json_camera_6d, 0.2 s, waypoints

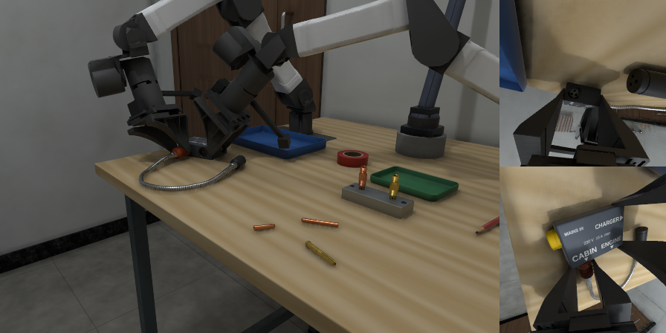R -147 -38 801, 33 95 2, 79 -26 -55, 30. L -64 -42 800, -61 59 52, -43 30 -85, 60. Camera 1056, -1 -95 -32
{"right": {"position": [-0.147, -0.038, 0.801], "rotation": [0.514, -0.195, 0.835, 0.793, -0.262, -0.550], "gripper": 0.030}, "left": {"position": [-0.064, -0.042, 0.800], "rotation": [0.662, 0.746, -0.071, -0.433, 0.303, -0.849], "gripper": 0.060}}

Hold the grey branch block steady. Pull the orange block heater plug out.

{"right": {"position": [-0.146, -0.038, 0.801], "rotation": [0.511, -0.195, 0.837, 0.795, -0.263, -0.546], "gripper": 0.030}, "left": {"position": [-0.064, -0.042, 0.800], "rotation": [0.661, 0.747, -0.073, -0.434, 0.301, -0.849], "gripper": 0.050}}
